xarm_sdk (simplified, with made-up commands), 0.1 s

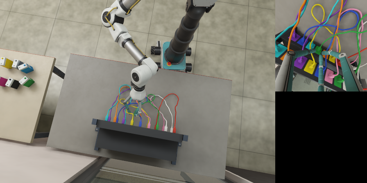R 628 -353 142, 58 -9 -81, 14 99 -1, 17, tips 0 -29 200, 8 4 200, -6 3 200. Base. Camera 712 -332 1218, -20 -1 -98, -3 100 0
arm.set_servo_cartesian([628.1, -353.2, 142.0, -179.2, 36.2, 172.7])
arm.set_gripper_position(83)
arm.move_thumb(0.0, -29.1, 199.6)
arm.move_index(7.5, 4.2, 199.7)
arm.move_middle(-6.3, 2.9, 199.6)
base.move(0.0, 0.0, 0.0)

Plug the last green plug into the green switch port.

arm.set_servo_cartesian([619.6, -348.8, 205.8, -179.5, 37.6, 172.5])
arm.set_gripper_position(86)
arm.move_thumb(0.0, -29.7, 199.4)
arm.move_index(7.8, 3.9, 199.9)
arm.move_middle(-6.6, 3.4, 199.8)
